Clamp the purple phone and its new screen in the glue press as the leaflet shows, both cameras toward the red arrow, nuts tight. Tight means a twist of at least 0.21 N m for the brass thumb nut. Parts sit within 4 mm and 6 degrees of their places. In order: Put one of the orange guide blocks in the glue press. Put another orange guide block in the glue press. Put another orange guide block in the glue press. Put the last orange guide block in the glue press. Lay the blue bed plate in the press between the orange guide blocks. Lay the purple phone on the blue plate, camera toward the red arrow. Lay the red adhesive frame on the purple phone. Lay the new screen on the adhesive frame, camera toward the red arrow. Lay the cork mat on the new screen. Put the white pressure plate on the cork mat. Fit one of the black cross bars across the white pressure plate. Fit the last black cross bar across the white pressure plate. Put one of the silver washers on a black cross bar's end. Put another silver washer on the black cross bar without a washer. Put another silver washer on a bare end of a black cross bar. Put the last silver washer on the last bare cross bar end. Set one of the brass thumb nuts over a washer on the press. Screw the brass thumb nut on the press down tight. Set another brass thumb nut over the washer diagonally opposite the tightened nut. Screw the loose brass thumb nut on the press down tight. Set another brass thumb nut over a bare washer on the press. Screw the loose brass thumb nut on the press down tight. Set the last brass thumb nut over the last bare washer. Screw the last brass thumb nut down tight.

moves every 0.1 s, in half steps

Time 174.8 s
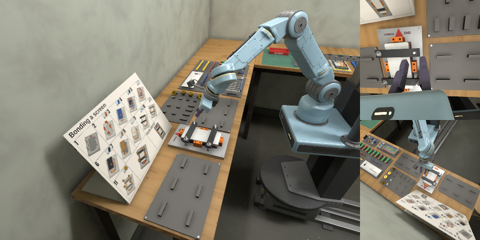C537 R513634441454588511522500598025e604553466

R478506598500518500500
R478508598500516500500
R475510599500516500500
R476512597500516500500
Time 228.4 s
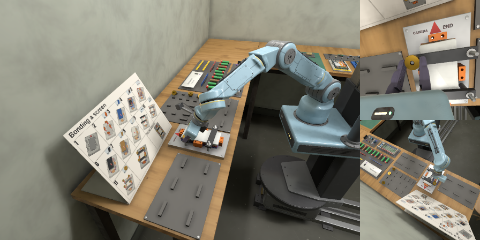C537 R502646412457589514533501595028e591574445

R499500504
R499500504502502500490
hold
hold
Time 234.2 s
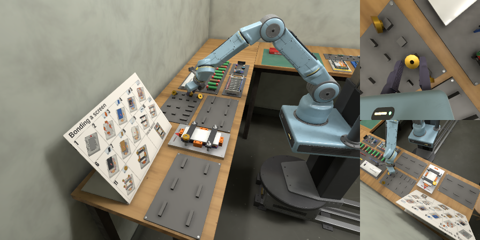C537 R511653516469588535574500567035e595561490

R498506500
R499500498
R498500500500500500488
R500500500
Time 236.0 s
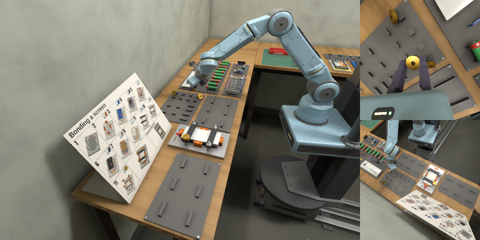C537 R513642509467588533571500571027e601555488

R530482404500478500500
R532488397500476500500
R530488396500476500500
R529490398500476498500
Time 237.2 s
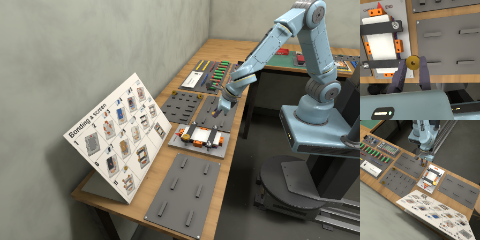C537 R534637438454588510520500598027e616543466

R525514417499480498500
R516514452498488500500
R504512484500496500500
hold
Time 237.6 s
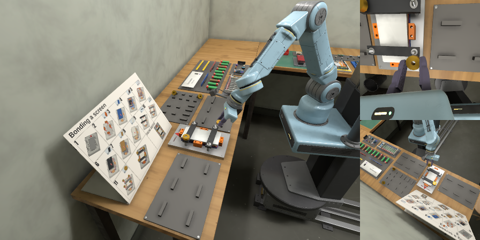C537 R537640429454588506513500599027e616545461

hold
hold
R500500500
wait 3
R496500501
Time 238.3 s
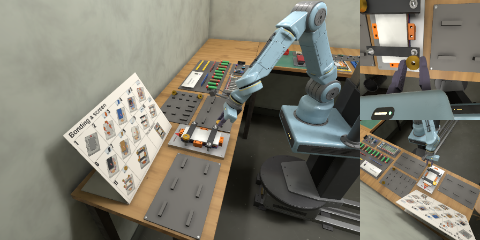C537 R537640429454589506513500599027e615545461

R494500500
R491500502
R489500501
R490500500498500500500
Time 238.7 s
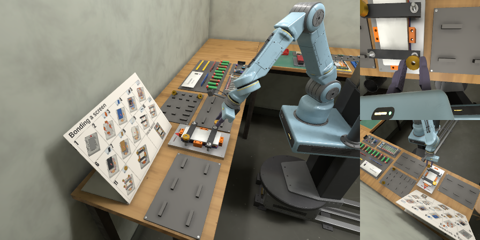C537 R534640429454589506513500599027e614546462

R492500500
R492500500
R492502500
R494504500
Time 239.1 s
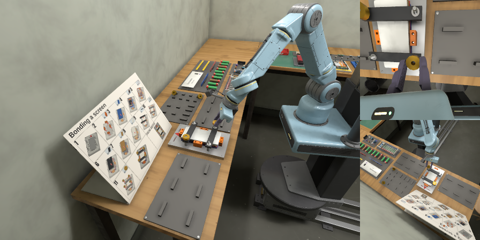C537 R533640429454589506513501599027e613546462

R498506500
R500508500
R500510500
R500510500
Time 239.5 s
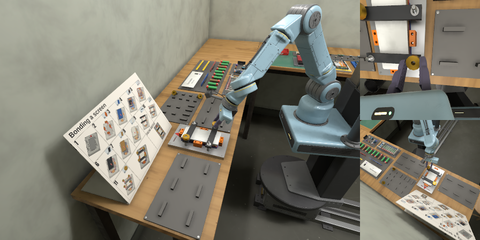C537 R532642429454589506513501599027e612547461

R500508498
R500504500
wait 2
R500502500500500498511
R501502502
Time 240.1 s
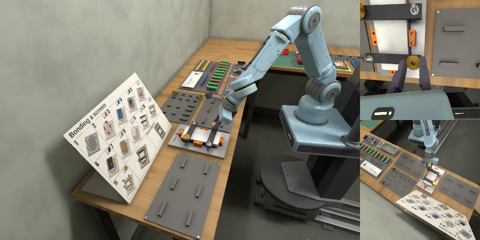C537 R532643429454589506513500599027e611548461

hold
R499498504
R500484502
R500472500
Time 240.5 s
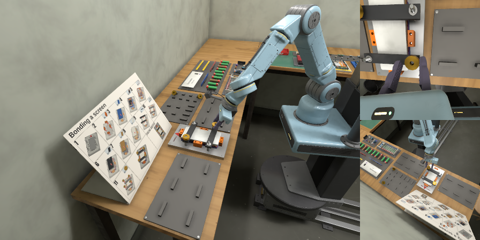C537 R532642430455589506513500599038e612547462

R498480493
R493496488
R494506490
R497506495
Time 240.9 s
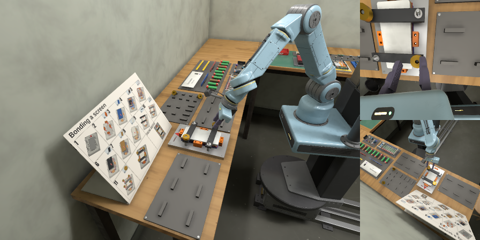C537 R532640428455589506513500599038e612547462

hold
hold
hold
R502500499
R512504493
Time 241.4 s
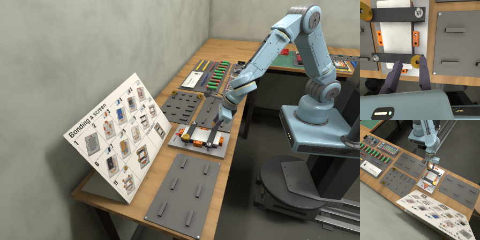C537 R532640428455589506513500599038e612547461

R519506482
R509506471
R491508469
R476508480
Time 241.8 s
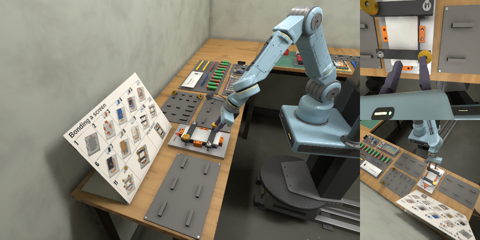C537 R532641423455589506514500599038e612548459

R468508494
R473508516
R486508532
R508508535
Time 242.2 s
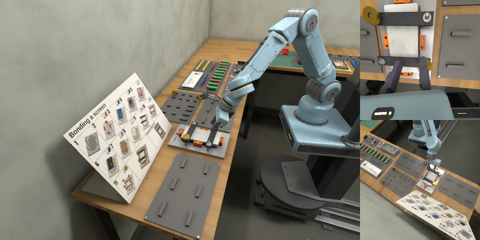C537 R529641426455589506513500599038e609550460

R524508527
R532508506
R526508486
R511508472
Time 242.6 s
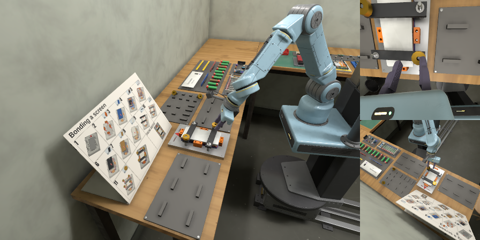C537 R534641426454589506513500599038e612547460

R492508465
R475508477
R468508494
R475508517
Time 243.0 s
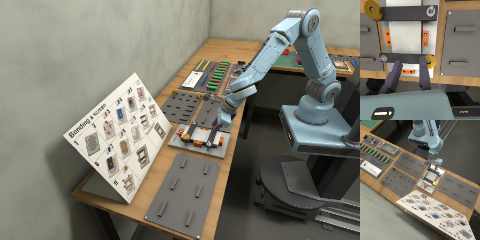C537 R529641423455589506513500599038e609550458

R488508532
R507508537
R524508529
R530508505500500500500
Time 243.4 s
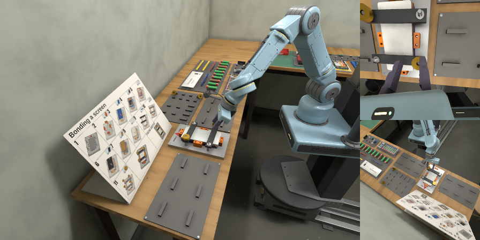C537 R531641428454589505513501599038e611548461

R526508486
R512508470
R492508465
R475508477
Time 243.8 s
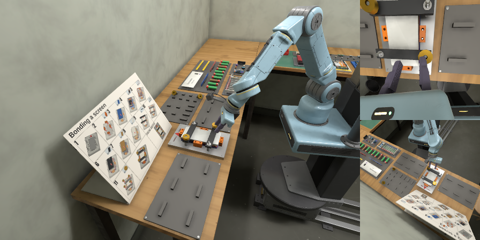C537 R532641422454589506513500599038e612548458

R468508496
R473506518
R486508534
R507508537
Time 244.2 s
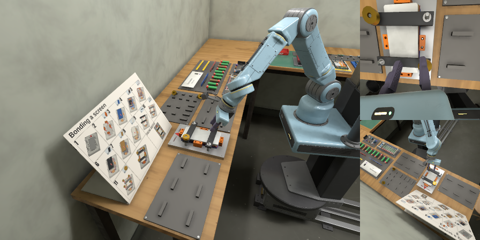C537 R528641426454589505513501599038e609550460

R524508527
R530508503
R526508486
R512508470
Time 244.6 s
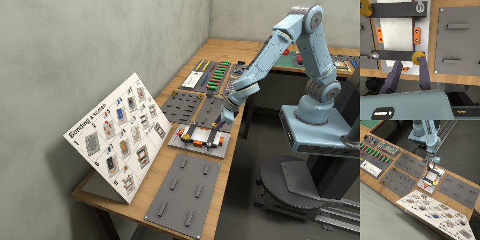C537 R534641426454589506513501599038e612547460

R494508466
R477508478
R468508496
R473508518
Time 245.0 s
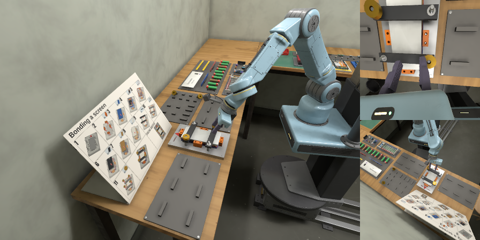C537 R529641422454589506513501599038e609550458

R486508534
R505508536
R524508529
R530508505
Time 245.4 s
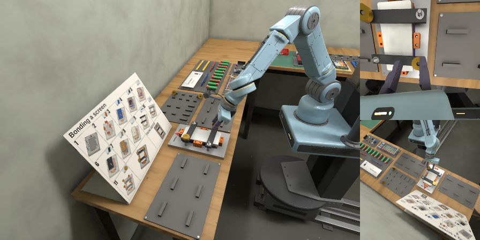C537 R531641428454589505513501599038e611548461

R526508486
R512508470
R494508466
R475508477
